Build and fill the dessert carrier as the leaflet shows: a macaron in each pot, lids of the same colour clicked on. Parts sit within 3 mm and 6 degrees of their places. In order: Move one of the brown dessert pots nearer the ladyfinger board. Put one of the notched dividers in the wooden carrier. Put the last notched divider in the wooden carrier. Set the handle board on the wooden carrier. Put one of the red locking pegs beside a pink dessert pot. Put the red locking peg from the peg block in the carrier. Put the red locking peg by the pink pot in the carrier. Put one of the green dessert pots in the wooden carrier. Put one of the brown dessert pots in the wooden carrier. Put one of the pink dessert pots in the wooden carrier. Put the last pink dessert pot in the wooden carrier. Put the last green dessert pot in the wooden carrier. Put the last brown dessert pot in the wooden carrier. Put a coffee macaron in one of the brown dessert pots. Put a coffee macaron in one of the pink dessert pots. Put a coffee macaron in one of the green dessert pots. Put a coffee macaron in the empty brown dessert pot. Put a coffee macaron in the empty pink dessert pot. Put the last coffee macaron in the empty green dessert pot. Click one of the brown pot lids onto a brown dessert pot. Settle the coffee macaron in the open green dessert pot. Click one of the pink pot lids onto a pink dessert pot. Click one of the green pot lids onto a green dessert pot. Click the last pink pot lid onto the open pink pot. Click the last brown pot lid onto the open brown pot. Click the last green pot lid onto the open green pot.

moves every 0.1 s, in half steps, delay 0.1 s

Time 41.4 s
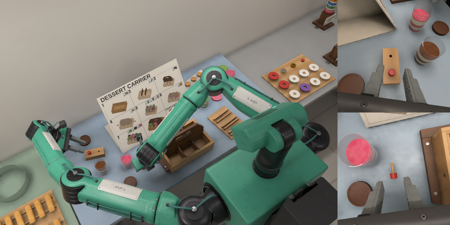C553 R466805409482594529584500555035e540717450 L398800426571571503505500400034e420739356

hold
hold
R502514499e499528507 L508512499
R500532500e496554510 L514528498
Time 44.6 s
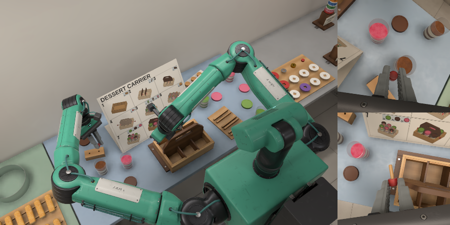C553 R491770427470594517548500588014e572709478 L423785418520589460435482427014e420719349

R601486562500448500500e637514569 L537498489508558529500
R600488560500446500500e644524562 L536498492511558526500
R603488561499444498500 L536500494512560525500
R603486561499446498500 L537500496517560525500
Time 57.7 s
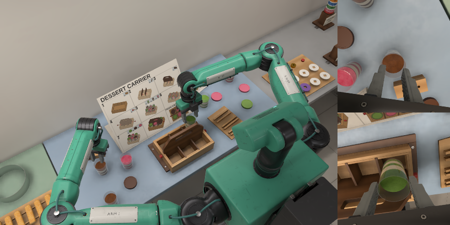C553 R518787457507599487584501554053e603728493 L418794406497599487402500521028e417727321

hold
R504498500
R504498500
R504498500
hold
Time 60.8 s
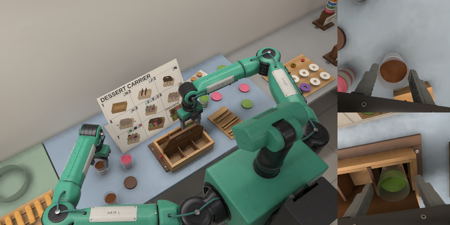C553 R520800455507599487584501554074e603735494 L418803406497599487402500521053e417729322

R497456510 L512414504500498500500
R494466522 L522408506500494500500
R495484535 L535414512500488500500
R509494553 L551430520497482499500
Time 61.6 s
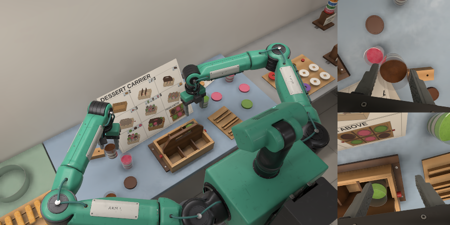C553 R527793477507599487584501554074e616731495 L438777415500599486400500497053e418719332

R570496597502500499500 L611502543499462498500e509484574
R570496597 L611506543502462499500e514484576
R571496594 L611508543502462499500
R573496593 L613508542499462498500
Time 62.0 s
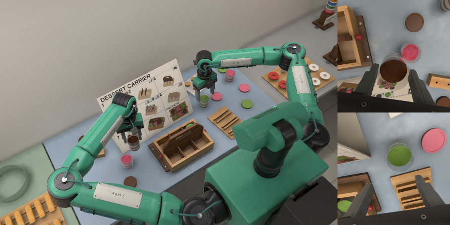C553 R544792501507599487584501554074e631731495 L465779426505599487406500466053e421715348

R571496594 L613512544499466498500
R572496596 L605518541502472499500
R569496595502500499500 L591526536502476499500e529496577
R568494593 L567530526501484497500
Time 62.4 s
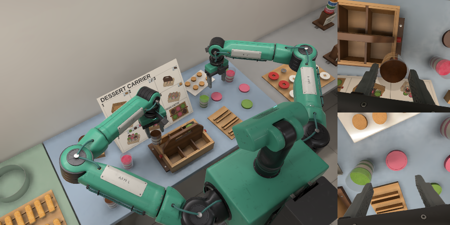C553 R558792520507599487584501554074e641732493 L484783434507599488414500449053e426714365

R569494595 L541534516499492498500
R567498589 L519526505500496500500
R560500583 L506512500
R549504566e496498500
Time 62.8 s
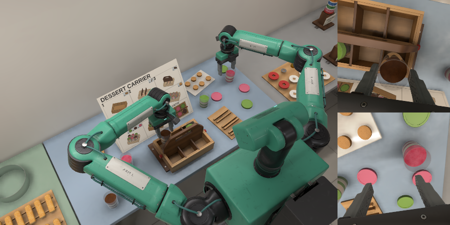C553 R572791540507599487584501554074e645733493 L490788436508599488416500446053e429716371

R534508546
R520506527
R507502508
hold
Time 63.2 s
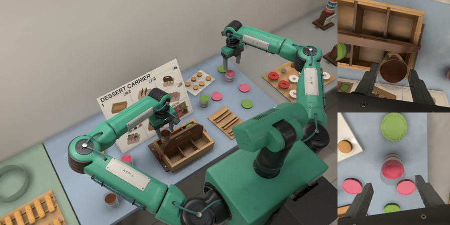C553 R577793547507599488584501554074e644733493 L490788436508599488416500446053e429716371

hold
R499498498
L499498498
hold
L498498496
hold
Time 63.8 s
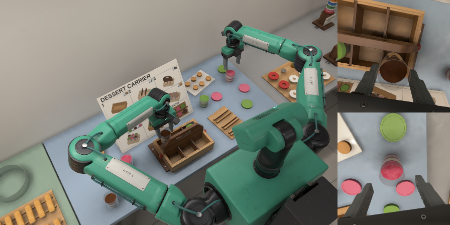C553 R577793547507599488584500554074e644733493 L490788436508599488416500446053e429716371

L498498496
hold
hold
R500510496 L499518492
R500524494 L497540488501500502500
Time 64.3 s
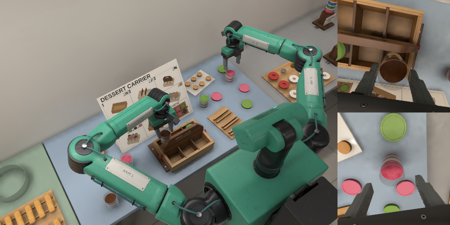C553 R577793547507599488584500554074e644733493 L490789436508599488416500446053e428717371

R500536494 L498556490
R498538496 L500558494
R499534498 L500548496
R501522497 L499530498
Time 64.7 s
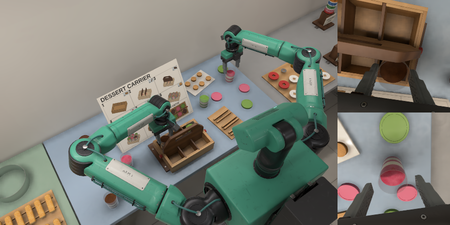C553 R577802546508599488584500554074e644737493 L490802434507599488416500446053e428723372

R500508496 L499512498
hold
R499498498
hold
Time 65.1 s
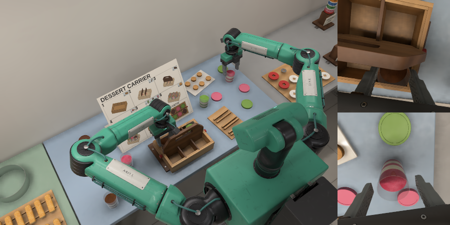C553 R577804546507599488584500554074e644737493 L489803434507599488416499446053e428724372

R499498498500500500475 L501500497499500498521
hold
L499500498500500500500
hold
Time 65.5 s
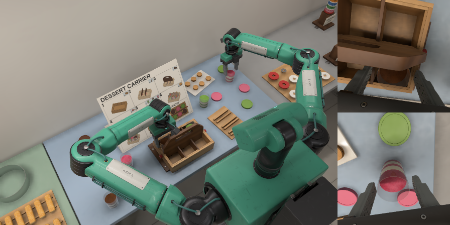C553 R577804546507599488584500554053e644737493 L489804434507599488416500446074e428724372

R500494496 L501496497
R498476496500500500495 L501478497
R495454493500500500504 L499460498
R485434478 L493454505
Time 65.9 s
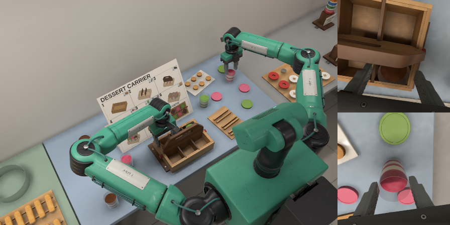C553 R577800546507599488584500554053e644736493 L490800435507599488416500446074e428722372

R471426462 L487460512500502500500
R453432444 L477474514500510500500
R437444426 L467490509500520500500e498496496
R430458414 L456496494500534500500e494498485
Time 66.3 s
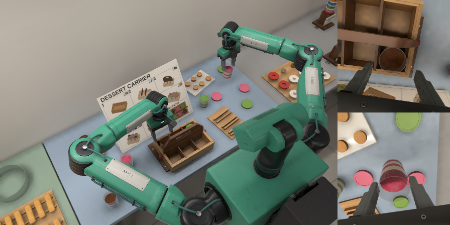C553 R568786535507599488584500554053e643730493 L485794437506599487412500452074e428720371

R425468407500500500500e469482504 L448496478500546500500
R424474404e461482505 L444496469503556501500
R421474403 L444496464503562501500
R422478405 L446496464501566502500
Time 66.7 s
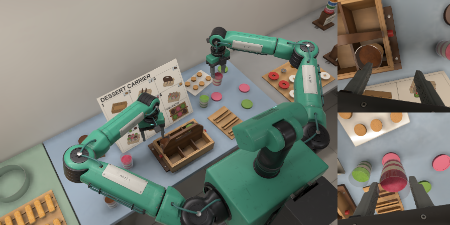C553 R551780515508599488584500554053e636726494 L473793432501599487400500491074e424720362

R423478406 L449496465498568501500
R422476405 L450494467498568501500
R424476404e431484500 L451496466500566500500
R424476404e429478497 L451496464501566502500
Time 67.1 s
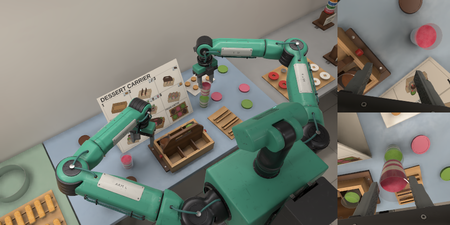C553 R534776495508599488584500554053e623723494 L462793425495599487408500540074e421722352

R424476404 L447496461501566502500
R424478404 L445498462500564500500e488504440
R424480406 L446500464500556500500
R427484407 L455504469500542500500
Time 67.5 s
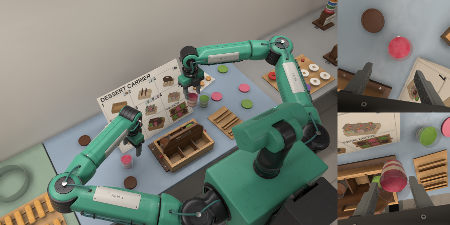C553 R517772474508599488584500554053e606719492 L451793417490599491436500577074e418723339

R432494407 L466508475499526503500
R445510414 L483506485499512503500
R462528423499500503500
R478548436 L504498500500500500500
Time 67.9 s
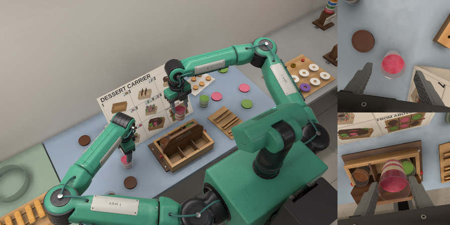C553 R505774456508599488584500554053e590719488 L445794414488599493446500584074e417724333

R491560447
R502556462 L502498499
R507544475
R506524489
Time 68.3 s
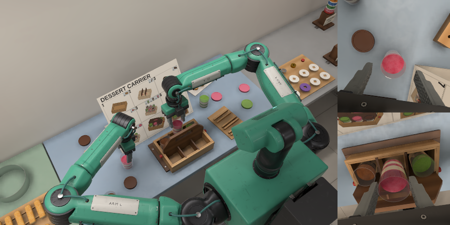C553 R503786447507599488584501554053e586725488 L446794414488599492446500584074e417724333

hold
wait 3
L504498500
L507496501
hold
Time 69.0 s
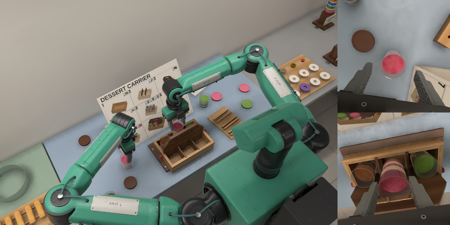C553 R504787447507599488584501554053e586725488 L446794414488599492446500584074e417724333

R504498498
L502498499
hold
R505510496 L502506499
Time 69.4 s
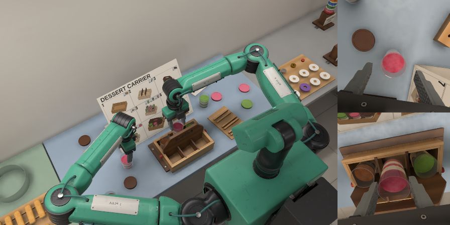C553 R504787447507599488584501554053e586725488 L446794414488599493446500584074e417724334

R508532493498500496500 L502518499
R507550491497500497500 L502530499
R504560494497500499500 L502540499
R506554498 L502538499
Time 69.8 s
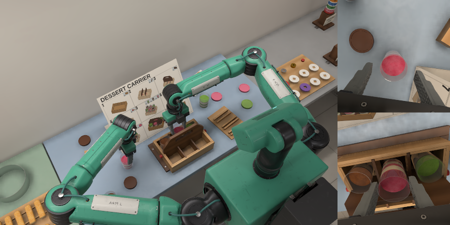C553 R505799445509599486584500554053e585731488 L446802414488599492446500584074e417727334

R504538498 L502530499
R504518498 L502516499
R504506498 L504506498
hold
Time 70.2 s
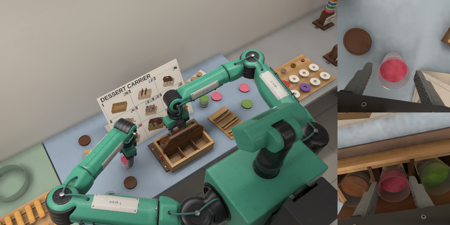C553 R505802445508599486584500554053e585734488 L446805414488599492446500584074e417729335

hold
hold
R503502501500500500510 L503498501500500500476
R502502499500500500508
L502498499
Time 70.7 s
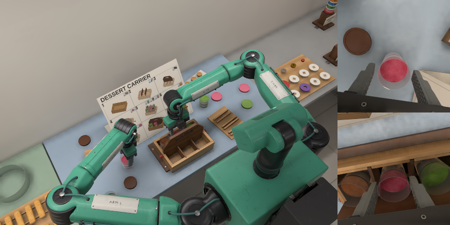C553 R505803445508599486584500554062e585734488 L446805414488599492446500584053e417729335

R502498499 L502498499500500500495
R503486501 L502486499e502492504
R503468501 L504466498e502482499
R506460504 L506440500500502500500e503474497
